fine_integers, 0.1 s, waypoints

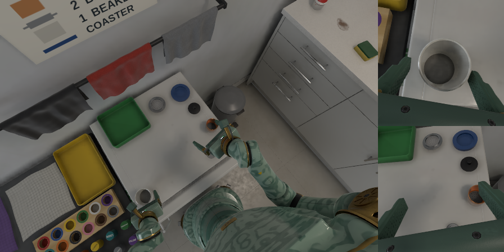R 428 -132 1063, 69 11 -71, 16 -99 1, 110. L 374 216 903, 57 -6 -82, -9 -100 1, 89. Base. Camera 302 46 1795, 25 -18 -95, -58 -82 0
42776,-13244,106299,-28474,-2412,-11666,11000,37426,21602,90317,29633,-1324,9296,8905,0,0,0

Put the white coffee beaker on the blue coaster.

42760,-13297,106301,-28472,-2414,-11670,11000,38088,21575,89279,29751,-1316,8957,8905,21,3,-4
